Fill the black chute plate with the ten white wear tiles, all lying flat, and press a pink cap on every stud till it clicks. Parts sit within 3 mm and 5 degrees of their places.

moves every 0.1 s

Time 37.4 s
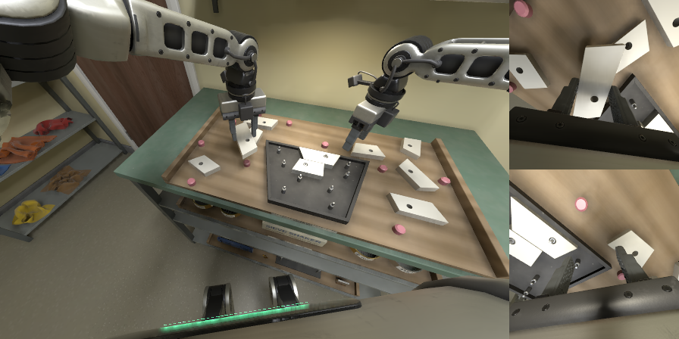C552 R577586342500600500583500556066e615519283 L496586346499600501593500536049e448509297 E493551

R566501512499535500500e513506483 L550498456499464499500e520487495
R567501513500535500500 L550499456500464499500e523491495
R567500512500536499500 L549499457500464500500e524497496
R566500512500536499500 L544500461499465500500e523503497
R562501513500535499500 L536500468500466500500e521503497
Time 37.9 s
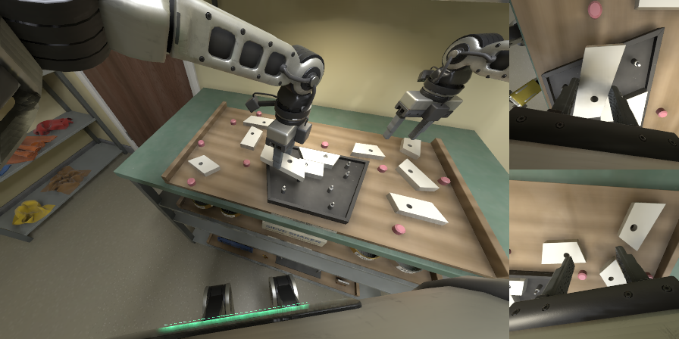C552 R614587349499600500600501491066e620522277 L522586323500600500551500586049e460505294 E493551

R554506511500535499500 L525501477500473500500
R543510509500533500500 L516501486500482499500
R530515506500526499500 L507501494500491499500
R518516504501517499500 L502500499500497500500
R508511502501509499500
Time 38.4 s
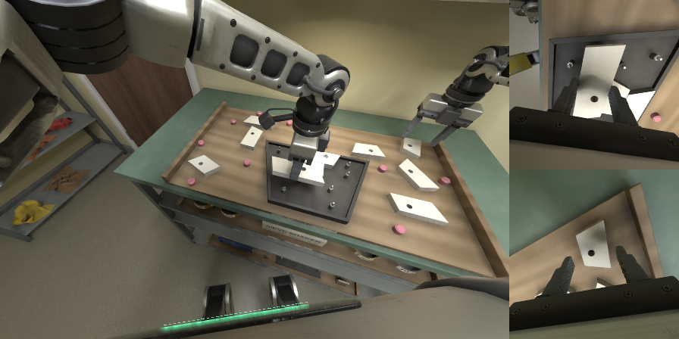C552 R632593352500600500584500446066e617525282 L528587318500600500530500595049e466505293 E493551

hold
hold
hold
R500504500 L499502500
R499508500 L498506500
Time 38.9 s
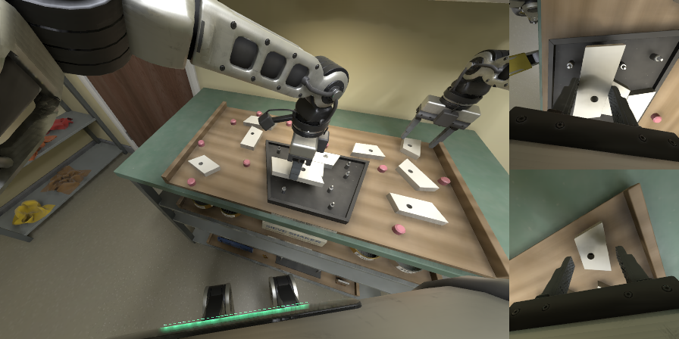C552 R632595352500600500583500445066e617526283 L528588318500600500530500595049e466506293 E493551

R499510501 L499510500
R499509501 L500512500e499511504
R500508500 L500512500499500500500e498514505
R500507499 L500510500e498512504
R500504500 L500505500
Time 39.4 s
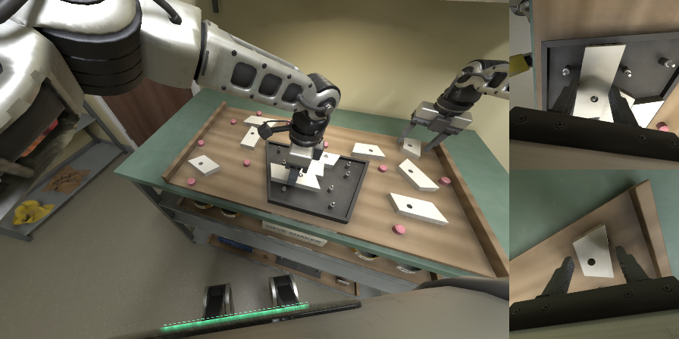C552 R631599352500600500584500445066e616528284 L528595318500600499530501595049e465511295 E493551

hold
hold
hold
R500500500500500500472 L500500499500500500510
L500500499500500500508
L500499500
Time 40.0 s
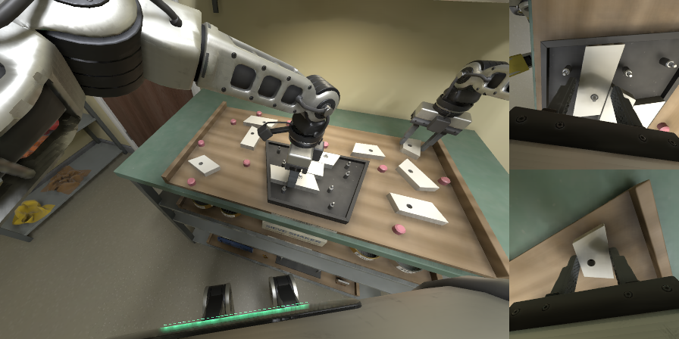C552 R632599353500600500584500445048e616528284 L528595318500600500530500595057e465512295 E493551

hold
R500492499 L500494500
R500479499 L500484499
R497469500500498500500 L495478500
R492468499500493500500 L487478502500499500500
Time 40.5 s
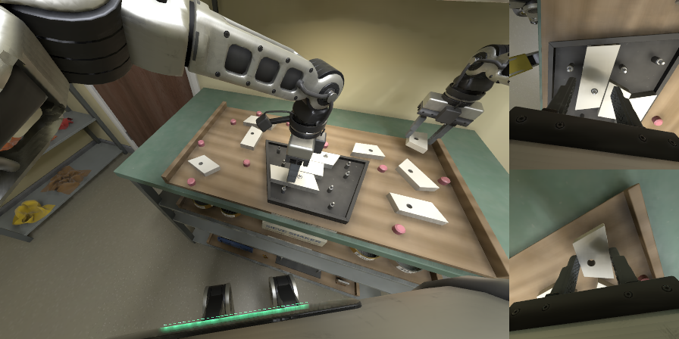C552 R631590352500600500585500447048e617525282 L526588318500600500530500595057e464508294 E493551

R483476497500486500500 L473482505
R473488495500478500500 L456489508500499500500
R461497493500474500500e505494491 L442494510500498500500
R449499491500473500500 L434495512
R439499489500473501500 L430495512500499500500
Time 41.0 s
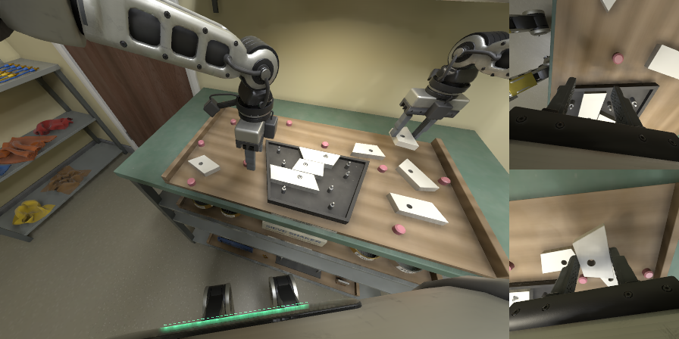C552 R610586349500600501599500488048e620522278 L498583323500600500528500596057e441501294 E493551

R432499488499472501500 L429495512500498500500
R428499487499472500500 L433495512500498501500
R427499487500472500500e489492515 L438495512500498501500
R429500487500473501500e485491519 L450496509
R429499487500473501500e479492525 L466498506
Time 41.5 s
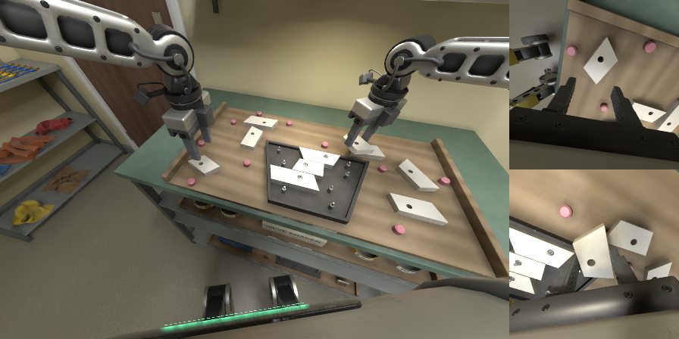C552 R572586342500600500592500540048e616519283 L466580329500600500525500597057e415500286 E493551

R428499488500473500500e474492528 L482499503
R428500488500473500500e468491531 L494499501500499500500
R431500487499472501500e465493530 L499500500
R436499488500472501500e462494528
R445500490500473500500
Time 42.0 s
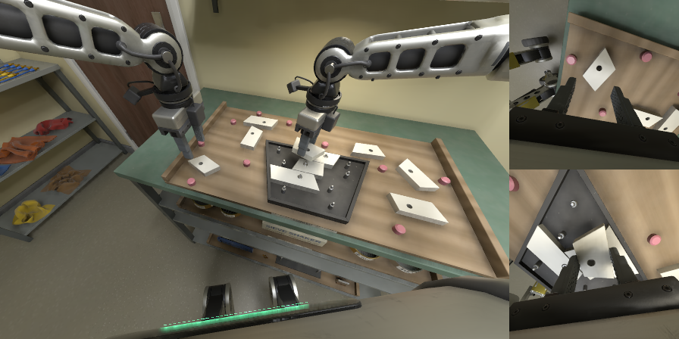C552 R535586335500600500559500581048e598515299 L463580329500600500524500597057e412500284 E493551

R455501492500473500500
R468501495500477501500
R480502497500483501500
R490502499500490501500
R496500500
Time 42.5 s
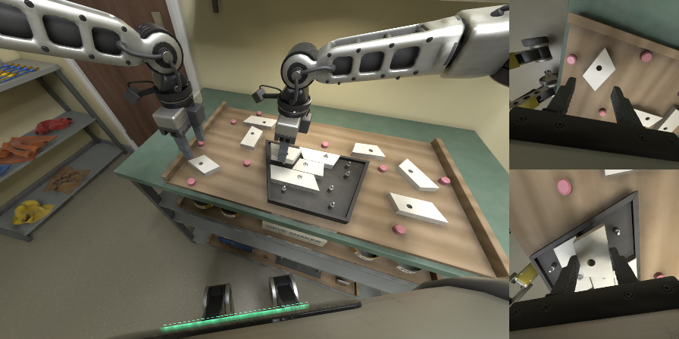C552 R522587333500600500530500595048e587516306 L463580329500600500524500597057e412500284 E493551

hold
hold
R501503500
R501507500500500499500
R500511500
R500513500
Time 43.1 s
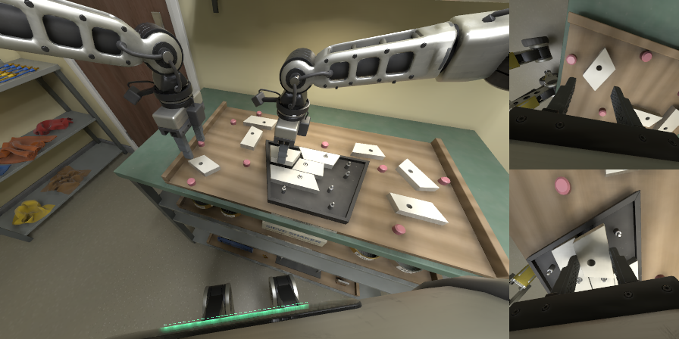C552 R522590333500600500530500595048e586517306 L463580329500600500524500597057e412500284 E493551

R500513500
R500510500
R500505499
R500501499
hold
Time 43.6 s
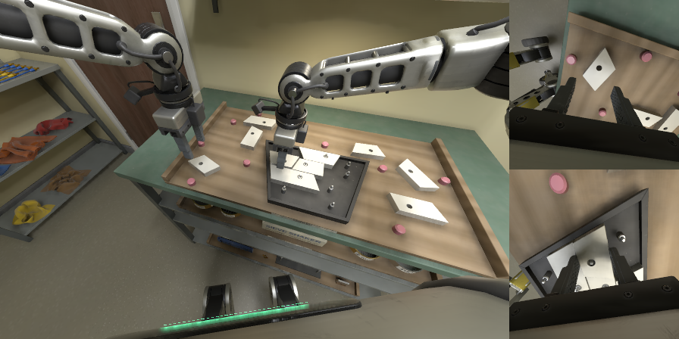C552 R522595333500600500530500595048e586519307 L463580329500600500524500597057e412500284 E493551

hold
R500500500500500500510
R500500500500500500508
hold
hold
R500494500
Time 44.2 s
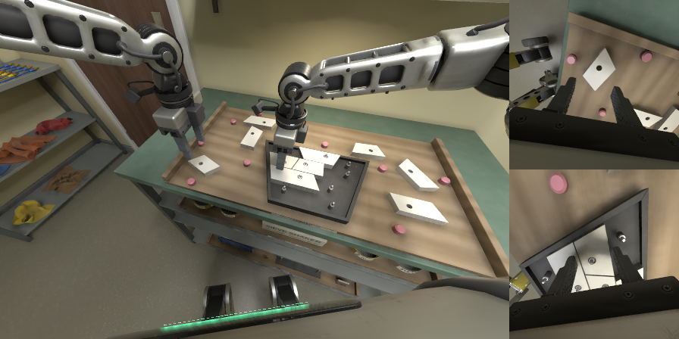C552 R522595333500600500530500595056e586519307 L463580329500600500524500597057e412500284 E493551

R500484500
R500477500
R500477500
R500478500e500487497
R500479500
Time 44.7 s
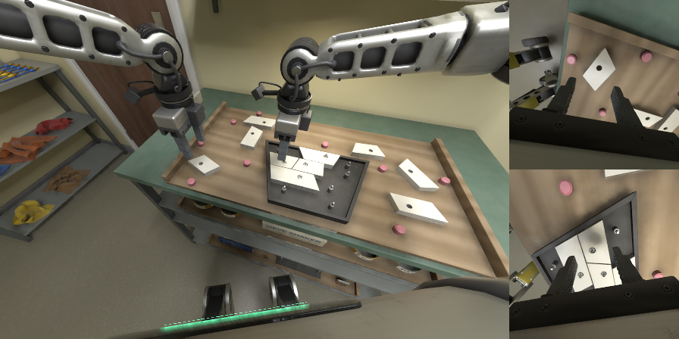C552 R522584333500600500530500595056e587514305 L463580329500600500524500597057e412500284 E493551

R500484500
R500493500
hold
hold
R500500500 B500500497
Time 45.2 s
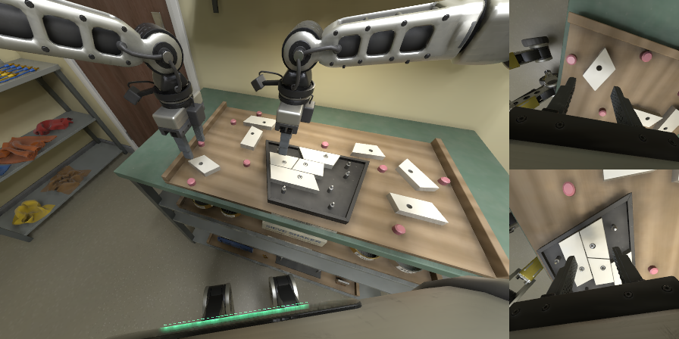C552 R522580333500600500530500595056e587512305 L463580329500600500524500597057e412500284 E493551

B500500487
B500500472
R501500500 L501499500 B500500458
R502500500 B500500446
L501500500 B500500437
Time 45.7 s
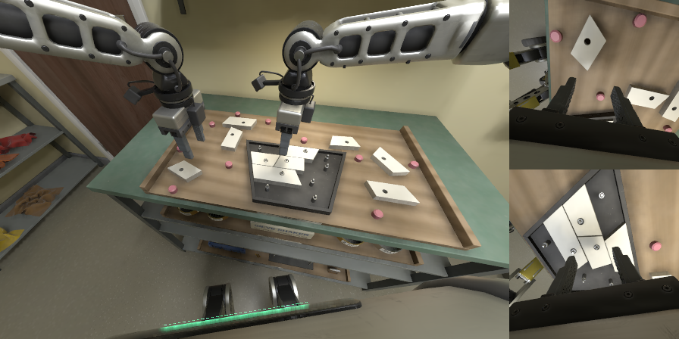C552 R522580333500600500530500595056e585512307 L463580329500600500524500597057e411500282 E493551

B500500431
L501500501 B500500428
B500500428
B500500432
R500500500 B500500439
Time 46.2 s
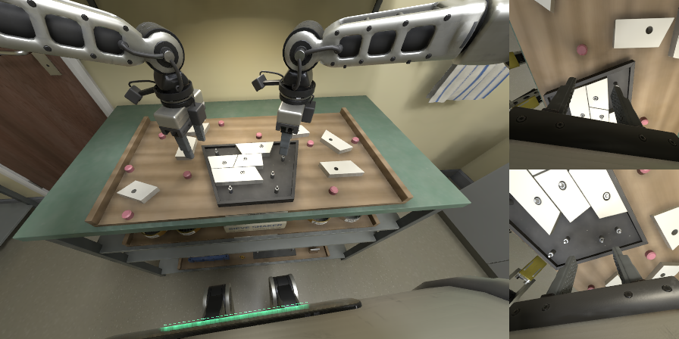C552 R522580333500600500530500595056e585512306 L463580330500600500524500597057e411500282 E493551

B500500449
L499500499 B500500461
R499500500 B500500475
B500500489
R498500500 L499500500
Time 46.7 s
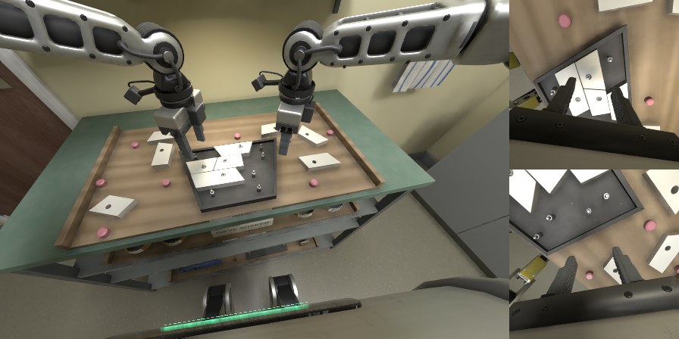C552 R522580333500600500530500595056e587512305 L463580329500600500524500597057e412500284 E493551

hold
R500500500
L500500500
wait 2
R515504502500493500510 L494501496500500500510
R531508504500484500500 L485502491500499500500
